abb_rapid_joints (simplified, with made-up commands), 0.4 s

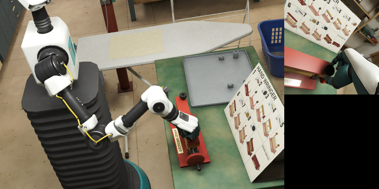R joints 23 28 107 19 -93 17, 512 -380 177, -1 0 -100, 98 -21 0, 19, tips 16 24 125, 14 71 126, 7 44 75, -9 41 67, -21 40 60. Torso joints 445. Base. Camera 405 -1348 1291, -4 75 -66, 99 -7 -14
MoveAbsJ [22.6,27.9,107.3,19.4,-92.9,17.4], v10, fine, tool0;
g_MoveTo 18.6;
Set_thumb [16.3,24.3,124.5];
Set_index [14.4,71.4,125.8];
Set_middle [6.6,44.5,75.1];
Set_ring [-9.4,40.5,67.0];
Set_little [-20.9,39.8,60.1];
Set_torso [444.6];
Set_base [0.0,0.0,0.0];

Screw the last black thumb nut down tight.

MoveAbsJ [22.6,27.9,107.3,19.3,-92.9,17.4], v10, fine, tool0;
g_MoveTo 13.5;
Set_thumb [-4.9,29.7,124.6];
Set_index [34.4,66.0,125.9];
Set_middle [6.6,44.7,74.4];
Set_ring [-9.4,40.5,66.2];
Set_little [-20.7,39.9,60.2];
